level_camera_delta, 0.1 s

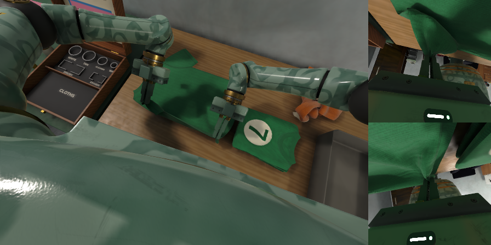R 114 495 147, -33 56 -76, 92 0 -40, 4. L -135 454 263, -29 68 -68, 92 1 -39, 5. Base. Head 20 69. Camera 554, 0 93 36, 100 0 0

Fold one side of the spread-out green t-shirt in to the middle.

R504501507500500500497 L506501513500500500501 B500500500
